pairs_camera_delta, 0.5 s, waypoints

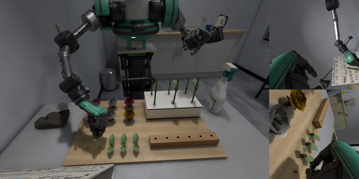R -145 173 497, -1 100 1, 100 1 -6, 3, tips 15 33 124, 16 58 126, 7 44 68, -10 40 61, -21 40 55. L 247 -177 565, -44 81 -40, 84 52 13, 10, tips 15 -29 124, 15 -65 125, 6 -43 74, -10 -40 66, -22 -39 59. Base. Camera 1272, -3 -84 -54

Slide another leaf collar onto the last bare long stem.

R: position x=+54 y=-108 z=+3 rotation rx=-0.1 ry=-0.3 rz=+0.1 grip=-3 thumb thumb_x=+1 thumb_y=+9 thumb_z=-2 index index_x=+2 index_y=-10 index_z=-3 middle middle_x=+0 middle_y=+1 middle_z=-3 ring ring_x=+0 ring_y=+1 ring_z=-3 little little_x=+0 little_y=+2 little_z=-3 | L: position x=+1 y=-1 z=+1 rotation rx=-0.1 ry=-0.2 rz=-0.6 grip=-1 thumb thumb_x=+0 thumb_y=+0 thumb_z=+0 index index_x=+0 index_y=+0 index_z=+0 middle middle_x=+0 middle_y=+0 middle_z=+0 ring ring_x=+0 ring_y=+0 ring_z=+0 little little_x=+1 little_y=+0 little_z=-1 | base forward=+0 left=+0 turn_left=+0.0
